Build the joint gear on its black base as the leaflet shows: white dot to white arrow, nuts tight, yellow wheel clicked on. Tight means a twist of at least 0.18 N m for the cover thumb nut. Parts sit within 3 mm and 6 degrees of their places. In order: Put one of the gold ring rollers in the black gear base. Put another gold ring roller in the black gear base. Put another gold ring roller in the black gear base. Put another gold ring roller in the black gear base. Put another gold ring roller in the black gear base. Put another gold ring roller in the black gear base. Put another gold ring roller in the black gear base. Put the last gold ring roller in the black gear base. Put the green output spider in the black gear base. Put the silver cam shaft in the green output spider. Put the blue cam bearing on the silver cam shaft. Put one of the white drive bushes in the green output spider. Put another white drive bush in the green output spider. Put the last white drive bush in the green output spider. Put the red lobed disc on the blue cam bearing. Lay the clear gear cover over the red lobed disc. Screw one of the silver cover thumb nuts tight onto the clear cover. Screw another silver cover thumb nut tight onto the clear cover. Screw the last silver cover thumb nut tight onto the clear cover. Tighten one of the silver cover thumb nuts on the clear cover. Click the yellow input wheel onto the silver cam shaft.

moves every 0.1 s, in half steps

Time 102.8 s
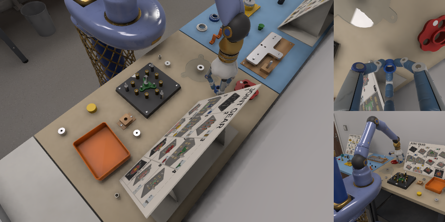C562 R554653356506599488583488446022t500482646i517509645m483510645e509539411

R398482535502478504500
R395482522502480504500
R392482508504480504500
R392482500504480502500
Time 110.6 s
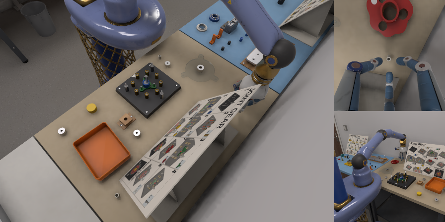C562 R578658342500600500551500414035t500475646i523513646m478513646e523571396

R500540502t500504500i497498500m504498500
R500536500i497498500
R498530500t500502499i498499499m503498499
R498516500t500508497i490495496m510494495
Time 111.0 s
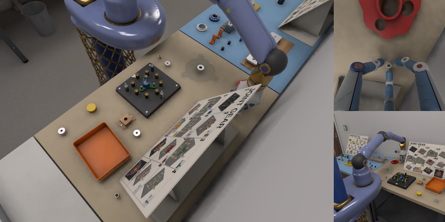C562 R578666342500600499550499414027t500479646i519511646m482511646e524575396

Rt500501500i499500500m501500500
Rt500504499i494497498m506497498
R500500500t500496502i503502503m495503503
Rt500500501i502501502m498501502
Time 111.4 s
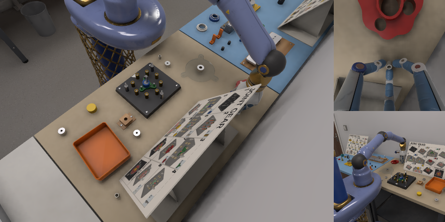C562 R578667342500600499550499414017t500483645i515508644m487508644e524575396

Rt500502501i497499502m500500502
Ri497498501m503498501
Rt500504500i496498500m504497500
Rt500504501i495497500m505497500
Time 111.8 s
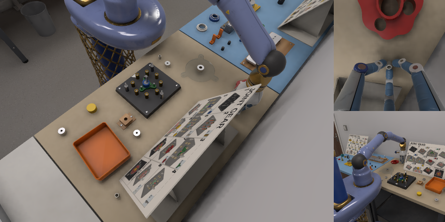C562 R578667342500600499550499414015t500485646i513508647m487508647e524575396

Rt500504501
Rt500502499i496498498m504498498
Rt500505496i493496495m508496495
hold
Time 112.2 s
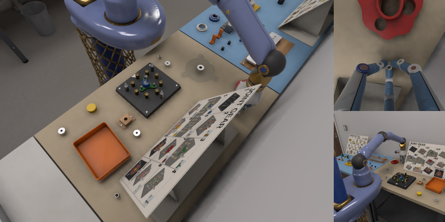C562 R578667342500600499550499414010t500487647i511507647m489506647e524575396

Ri493496496m507496496
hold
hold
R498476502
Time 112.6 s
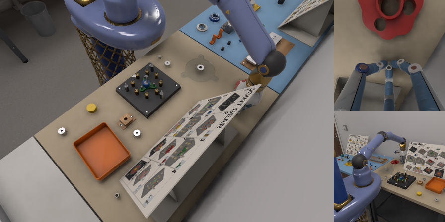C562 R578667342500600499550499414009t500487646i511506646m490506646e524575396

R490452507500502500500e499464516
R471434518500504500500
R450430532500506500500
R429434543500508500500
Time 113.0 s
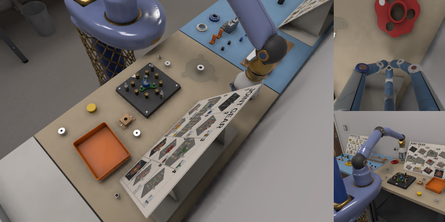C562 R572655346501600499548499412009t500487646i511506646m490506646e521561402

R415444550500510502500
R410456553500512502500
R405462551502512502500
R401468549502512504500
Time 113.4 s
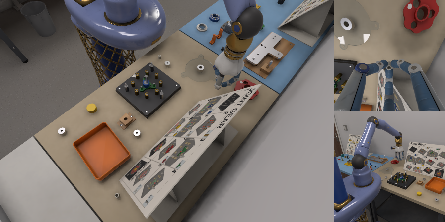C562 R554645356501600499541498409009t500487646i511506646m490506646e511540412

R399474547500512504500
R397478541500514504500
R392482534502514502500
R389486522502512502500
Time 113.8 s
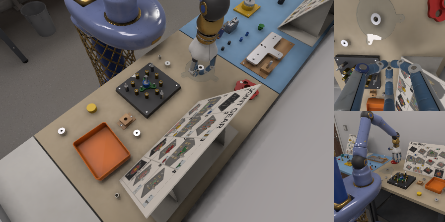C562 R532640365501600498532498405009t500487646i511506646m490506646e497527419

R387490514500512502500
R388498502500512504500
R389506492500510504500
R399520483500508502500
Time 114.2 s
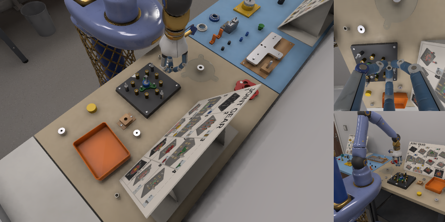C562 R511639366500600498525498403009t500487646i511506646m490506646e485521421

R410530480500508502500
R439538484500506502500
R467538492500504502500
R488528497
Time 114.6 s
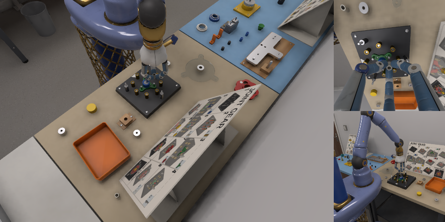C562 R495646363500600499520499402009t500487646i511506646m490506646e484523415

R498514498
R500506500
hold
hold
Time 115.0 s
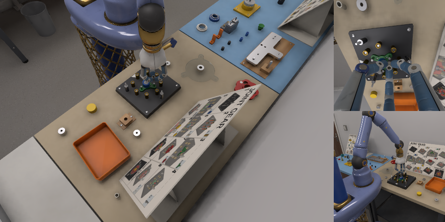C562 R494649362499600499520499402009t500487646i511506646m490506646e485524414

hold
R500514500498500500500
R502528500496500500500
R502528502
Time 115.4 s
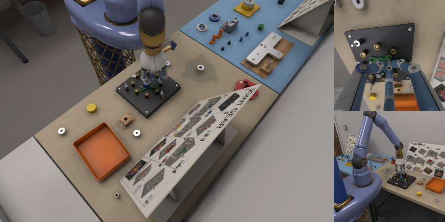C562 R494653362499600497520497402009t500487646i511506646m490506646e487525412

R500522502498500498500
R500520500i493495496m507496496
R500518498
R500520500
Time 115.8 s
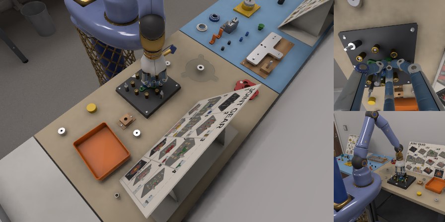C562 R495657362500600496520497402009t500487646i511506646m490505646e488527409

R500520502
R500512500
R500504500
hold
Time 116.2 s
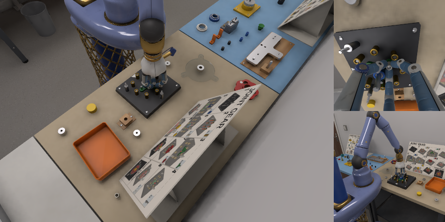C562 R495660362500600496520497402009t500487646i511505646m490505646e489528407

hold
Rt500504499i495497498m505497498
Rt500501499i498499499m502499499
Rt500499500i501500500m499500500
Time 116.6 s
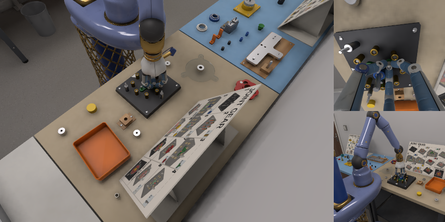C562 R495660363500600496520496402010t500486646i512506646m489506646e489528407

Rt500499500i501501500m499501500
Rt500498500i502501500m498501500
Rt500498500i502501500
Rt500497500i503502500m497502500
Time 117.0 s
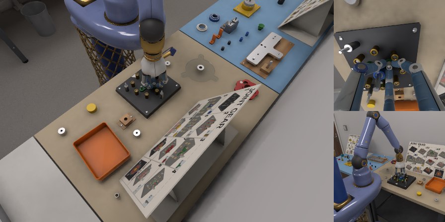C562 R495660363500600496520496402015t500484646i514507646m487507646e489528407

Rt500497500i503502500m496503500
Ri503502500
Rt500498500
hold
Rm499501500
Ri500501500
hold
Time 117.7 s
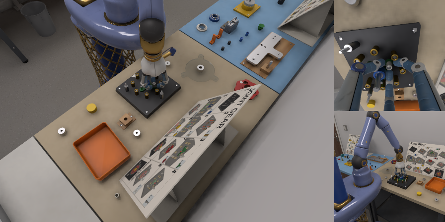C562 R495660363500600496520496402023t500481646i517509646m483510646e489528407

hold
R500478500
R500454500
R500434500e483472549
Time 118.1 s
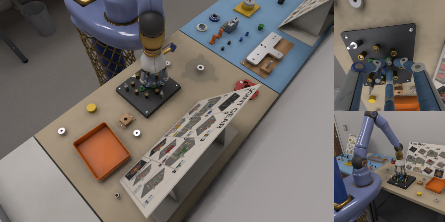C562 R494653363500600496520496402023t500480646i517510646m483510646e487526410

R500430500
R502438500
R500452500
R500472500
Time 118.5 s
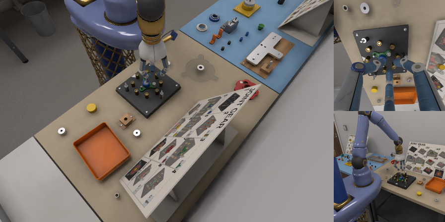C562 R494641363500600496520496402023t500480646i517510646m483510646e482521419

hold
hold
hold
B500498500
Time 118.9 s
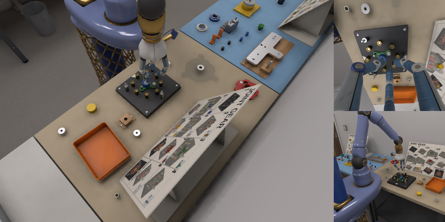C562 R495641363500600496520496402023t500480646i517510646m483510646e481520420

B499490500
B497479500
B495469500
B494461500
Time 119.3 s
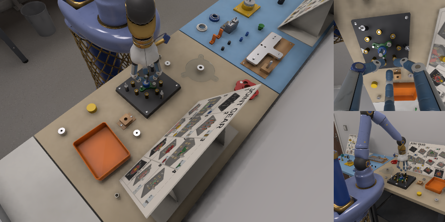C562 R487641356500600496520496402023t500480646i517510646m483510646e475520415

B494456501
B494454501
B494454500
B494458500
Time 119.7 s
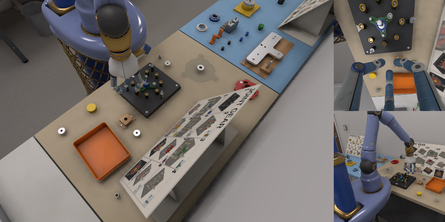C562 R474641345500600496520496402023t500480646i517510646m483510646e460520403

B495465500
B496474500
B498485500
hold
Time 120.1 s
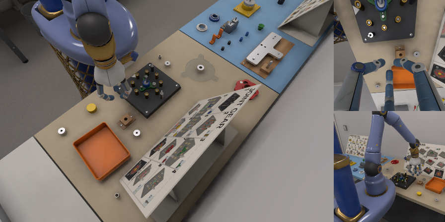C562 R464641338500600496520497402023t500480646i517510646m483510646e451520395

hold
hold
hold
hold
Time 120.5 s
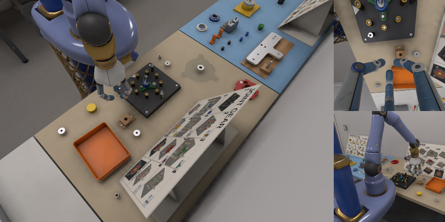C562 R464641338500600496520496402023t500480646i517510646m483510646e451520395

hold
hold
hold
R509494519t500499500i501500500m499500500
R521490541500498500500
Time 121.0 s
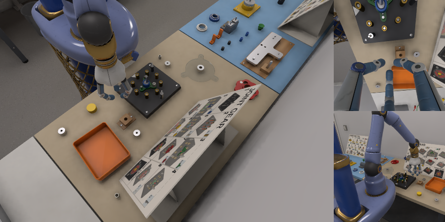C562 R465641339500600496520496402024t500480646i517510646m483510646e451520396

R533492566500496500500
R540502581502494500500
R545508593502492500500
R547512597502492500500
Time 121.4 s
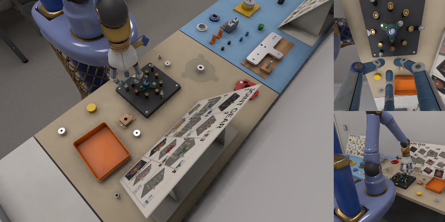C562 R473641356500600496524497403025t500480646i518510646m482510646e447517405

R547516599504492500500
R549518599504492500500
R549520597504492500500
R547522597504492500500
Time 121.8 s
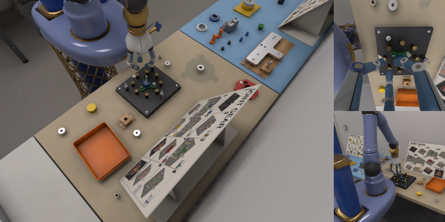C562 R484645377500600498529498404025t500480646i518510646m482510646e448517410

R547524597502492500500
R547524595502492500500
R546526589504494498500
R542530579504494498500
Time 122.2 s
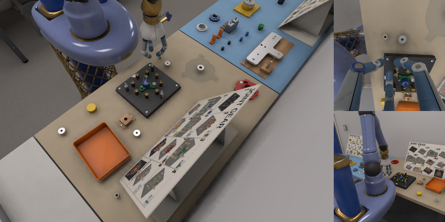C562 R494650397499600498535499406025t500480646i518510646m482510646e455518415

R530530560
R521526541502498500500
R511514519
hold
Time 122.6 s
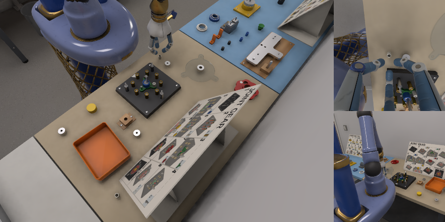C562 R498655406499600499537499407025t500480646i518510646m482510646e462521419

R500500500
hold
R500502500
R502516502
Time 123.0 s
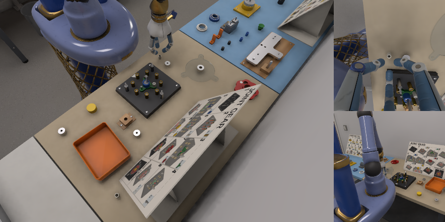C562 R499656407500600500536500407025t500480646i518510646m482510646e462521419

R504530506
R504540506502498500500
R502540504
R500536502
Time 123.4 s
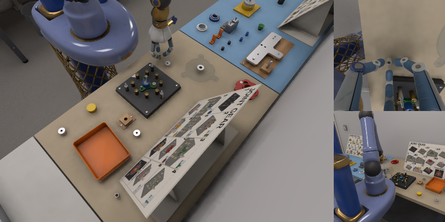C562 R499663408500600500537500407025t500480646i518510646m482510646e470526417

R500530502500500498500
R500516500
hold
R500500500
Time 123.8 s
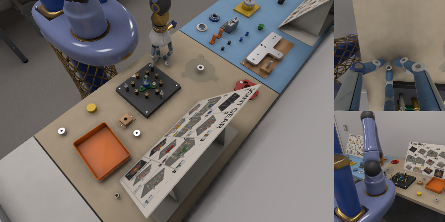C562 R500667408500600500537500407025t500480646i518510646m482510646e474528416

hold
Rt500501500i498499500m502499500
Rt500507500i496498500m507496500
Rt500509500m506497500
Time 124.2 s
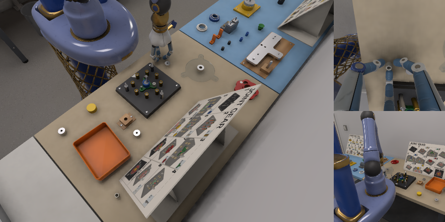C562 R500667408500600500537500407021t500482646i516509646m484509646e474528416

Rt500504500i496498500m504498500
Rt500504500i496498500m504498500
Ri496498500
Rt500501500i498499499m502499499
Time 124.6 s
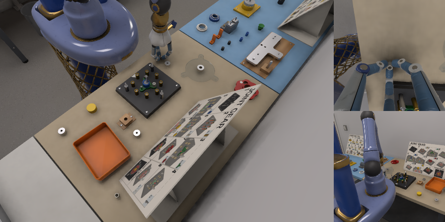C562 R500667408500600500537500407011t500488646i513507647m489507647e474528416

Rt500503498i494497496m506497496
Rt500505497i492496495m508496495
Ri493496496m507496496
hold
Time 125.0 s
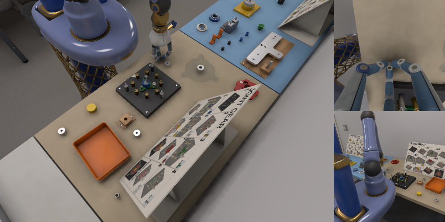C562 R500667408500600500537500407009t500488646i512507646m490506646e474528416

hold
R498478498i494497497
R495458492
R482442477
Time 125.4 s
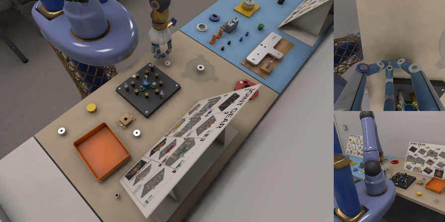C562 R499663407501600500537500407009t500488646i512506646m490506646e470525417

R471438460500498502500
R462444441
R455452427500498504500
R456460419500498504500
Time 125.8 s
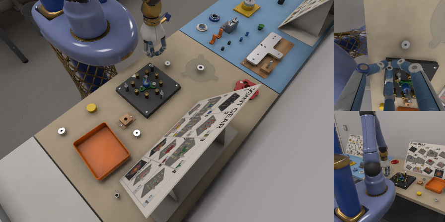C562 R492651395500600501538501408009t500488646i512506646m490506646e454518413

R460468415500498504500
R472480414500498504500
R486490419
R496506438
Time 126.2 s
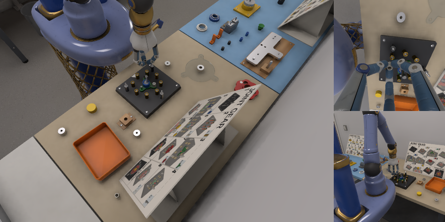C562 R485646378498600502540502408009t500488646i512506646m490506646e451518408

R499518462
R501520482
R502514494
hold
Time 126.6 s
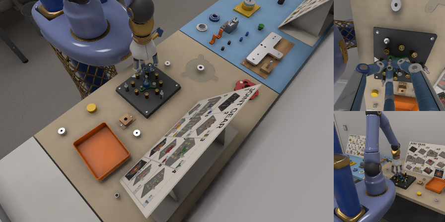C562 R485649373498600501540502408009t500488646i512506646m490506646e455520405

hold
hold
R498514498498498500500e516506501
R496528494
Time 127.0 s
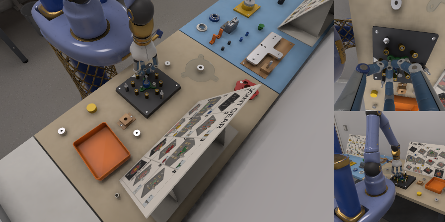C562 R485652372498600500540501409009t500488646i512506646m490506646e457520405

R498528496
R498522498m505496497
R498518500
R500520500500500498500
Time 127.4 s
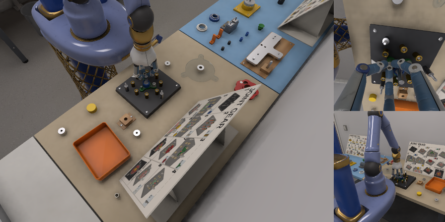C562 R485657372498600500540501409009t500488646i512507646m489506646e462523402

R500522500
R500520500
R500512500
hold
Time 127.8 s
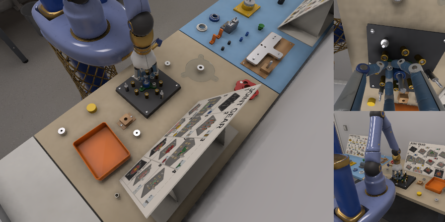C562 R485660372498600500540501409009t500488646i512507646m489506646e464524400

hold
Rt500504498i496497498m504497498
Rt500501499i499499499m502499499
Rt500499500i501500500m499500500
Rt500499500i501501500m499501500
Rt500498500i501501500m498501500
Rt500498500i502501500m498501500
Rt500496500i503502500m497502500
Rt500496500m497502500
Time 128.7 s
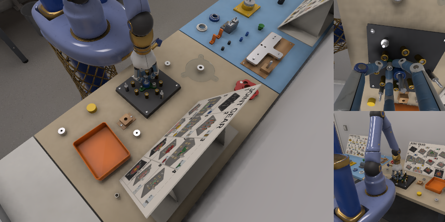C562 R485660372498600500540501409015t500485646i514508646m487507646e464524400

Rm497502500
Rt500498501i501501501
Ri501501501
hold
Rt500499500
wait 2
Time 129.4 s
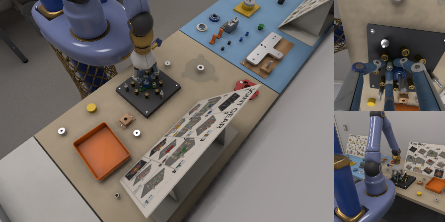C562 R485660372498600500540501409023t500480647i517510647m483509646e464524400

R500478500
R500452498
R499430490500502498500
R498418476
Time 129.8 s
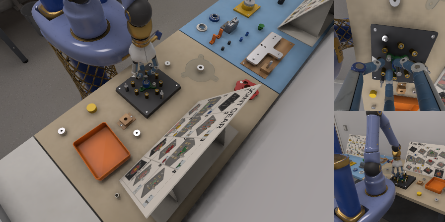C562 R485649370500600500540500408023t500480647i517510647m484509646e457520404

R492424450498504498500
R485440425498504498500
R477464407498504498500
R473484398498504498500
